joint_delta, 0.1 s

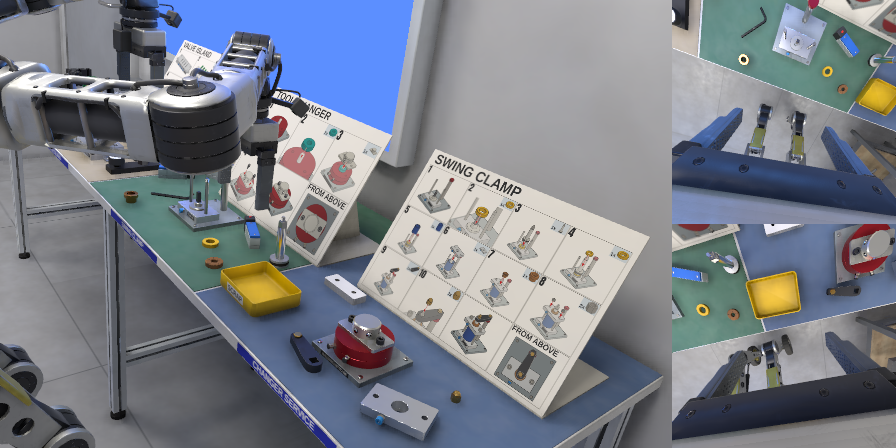R joints 103 70 -93 114 98 -97 53, 385 -305 219, 0 0 -100, -13 -99 0, 110. L joints 105 22 -82 98 -74 101 -102, 401 47 293, 0 0 -100, 0 -100 0, 110. Torso joints 361. Base. Camera -182 -1021 567, 68 61 -40, 70 -70 12

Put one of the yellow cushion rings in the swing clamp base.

R499500500499499501498500 L484479487482480484504493
